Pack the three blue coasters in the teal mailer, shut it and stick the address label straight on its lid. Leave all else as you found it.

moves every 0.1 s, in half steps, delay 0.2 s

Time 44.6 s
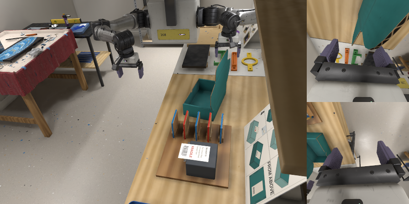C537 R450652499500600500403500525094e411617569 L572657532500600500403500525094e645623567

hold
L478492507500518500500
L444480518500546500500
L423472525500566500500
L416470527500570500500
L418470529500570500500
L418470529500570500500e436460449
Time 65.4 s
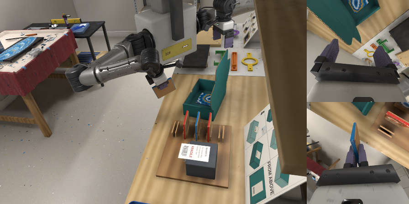C537 R488654477520590539530532410009e401631471 L563634523500600500471500596094e630602567

R590536578530538513500
R600536566525534512500
R607538556524530511500
R611538547524526511500e613518458
R613536540524524511500e616516468
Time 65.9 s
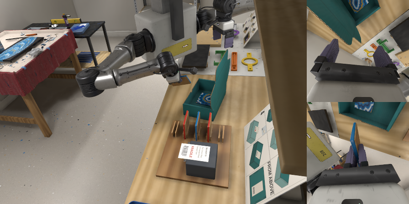C537 R509664499527580554492557418009e416633462 L563634522500600500471500596094e630602567

R607532532520522509500e611518479
R594528525517518507500e596520488
R561518517511512505500
R529510507
R507504500502504501500
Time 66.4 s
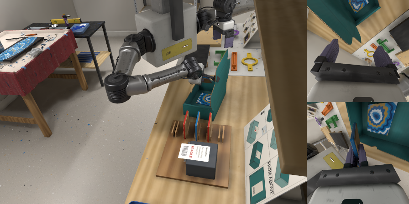C537 R537672509531572562471570435009e444638455 L563634522500600500471500596094e630602567

hold
R502500501
hold
hold
hold
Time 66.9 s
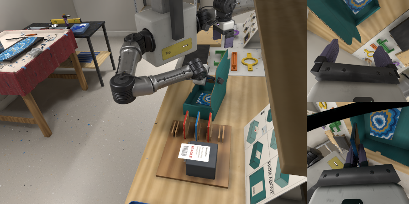C537 R540673510532571563467571437009e448639454 L563634522500600500471500596094e630602567

R504534498
R508568496
R509582497
R508574496e508536503
R505558496e506524502
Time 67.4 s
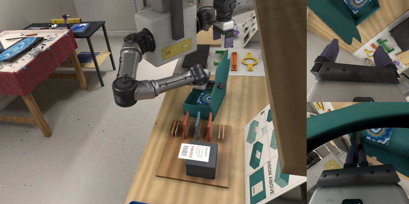C537 R541683509532571563467571437009e449643454 L563634522500600500471500596094e630602567

R502542497498500499540
R501522498500500500540
R500506500500500500540
R500498500500500500540
R500498500500500500540
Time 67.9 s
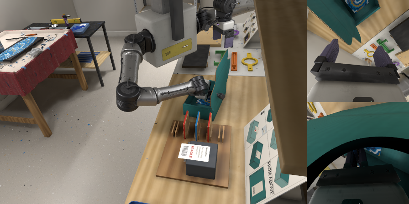C537 R542695509532571563467571437010e450650455 L563634523500600500471500596094e630602567

R500500500500500500540
R500500500500500500540
R500500500500500500540
R500500500500500500540
R500500500500500500535
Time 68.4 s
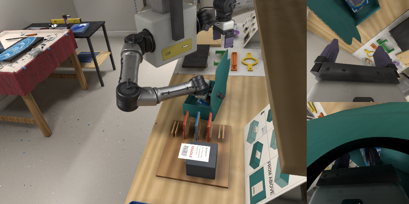C537 R542695509532571563468571437050e450650455 L563634522500600500471500596094e630602567

hold
hold
hold
hold
hold
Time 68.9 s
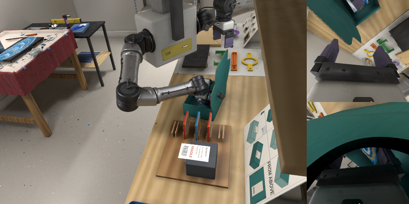C537 R542695509532571563468571437094e450650455 L563634522500600500471500596094e630602567

hold
R495496489
R492488480
R490474479
R491458484
R492438490
R490424493498498499460
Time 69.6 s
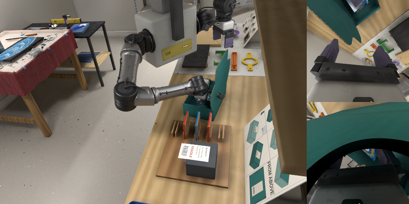C537 R541692506532571563468571437094e448649455 L563634522500600500471500596094e630602567

R474422492492490494460e478454500
R456434490481480489460e463450501
R440454478468466483500
R430472464461454479460
R432480451460448480460
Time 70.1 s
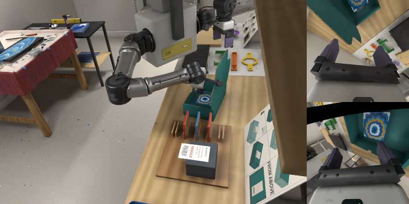C537 R535674503531574560475567430091e442638455 L563634522500600500471500596094e630602567

R438488438459444482460
R449494426460442485500
R457498417461442486500e472488510
R469504411463442490500e484486506
R478508408464440492500
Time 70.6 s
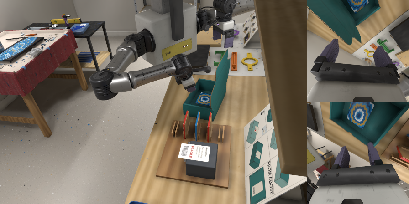C537 R518669489521588542524537410046e428634458 L563634522500600500471500596094e630602567

R493514408465438495500
R504518409465436498500
R518524413467436502500
R529528418469438503500
R539530432474442506500
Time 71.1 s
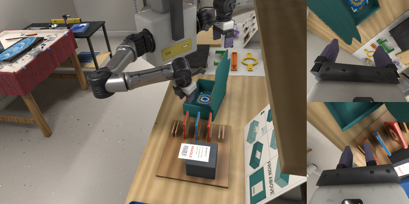C537 R513671465510597520572507431033e427632458 L563634522500600500471500596094e630602567

R542528446478448507500e558496489
R530520467485468504500e536498493
R513510485492488502500e517500497 Le502494501
R504504498497496501500
R502502501
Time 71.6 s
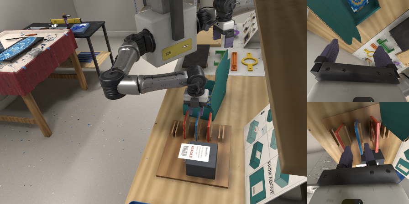C537 R521677449500600501596500471033e440633455 L563634522500600500471500596094e630602567

hold
hold
R501528498
R501556498
R502564501
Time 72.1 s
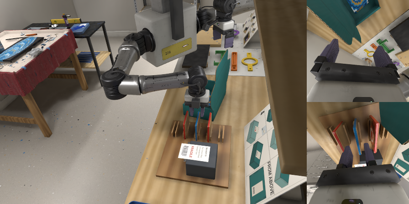C537 R522678449500600500596500473033e440633455 L563634522500600500471500596094e630602567

R499556502
R500534500
hold
hold
R500500500500500500467
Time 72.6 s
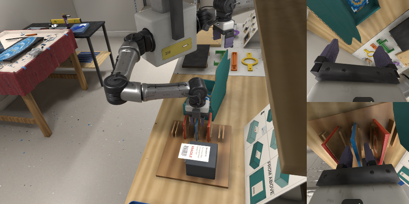C537 R522691449500600500596500473033e441639455 L563634523500600500471500596094e630602567

hold
hold
hold
hold
hold
hold
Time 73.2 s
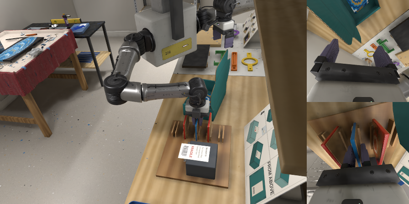C537 R522691449500600500596500473013e441639455 L563634522500600500471500596094e630602567

hold
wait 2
R500464500
R500428500
R499404497e500452500 Le499500502
R497400501500502500500e499446502
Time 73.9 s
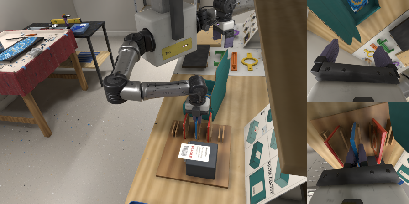C537 R522686449500600500596500473009e441638455 L563634523500600500471500596094e630602567

R489400509504512498500
R478408521509524497500
R466424542519542496500
R460440562526556494500
R465458580529562496500
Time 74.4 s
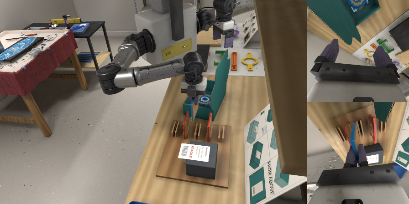C537 R519660452502600505592500461009e438627456 L563634522500600500471500596094e629602567

R478470589532564500500e461488512
R495484596535564502500
R509498600535564505500
R520512603538562509500
R531522601539560510500
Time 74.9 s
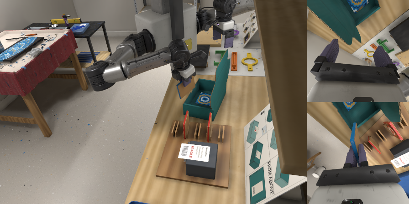C537 R513652472513596525561513421009e427624459 L563634522500600500471500596094e630602567

R542534594540558513500e526512491
R554544585540558515500e539514488
R564556573544556518500
R569562559544552520500
R570564540541548521500
